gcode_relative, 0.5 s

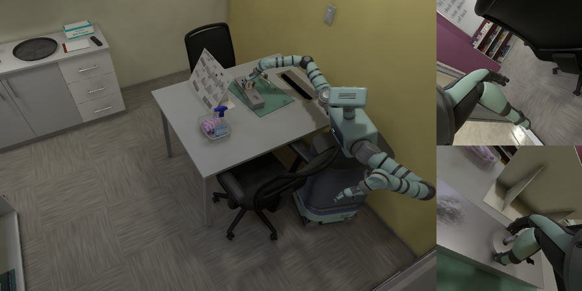R 557 -599 83, -1 0 -100, 100 0 -1, 49, tips 12 8 104, 20 70 105, 6 70 105. L 325 456 175, 0 0 -100, -100 0 0, 81, tips 13 10 103, 18 -89 104, 3 -89 105. Base. Camera 1088 1104 1440, -12 -65 -75, -99 16 2

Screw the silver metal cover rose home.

T1 G91 G1 X1.2 Y0.0 Z0.9 A0.4 B-0.2 C-46.6 S33.9
T1 M100 (thumb) 0.3 1.1 0.2
T1 M100 (index) -0.5 -2.2 0.0
T1 M100 (middle) -0.8 -2.1 -0.3
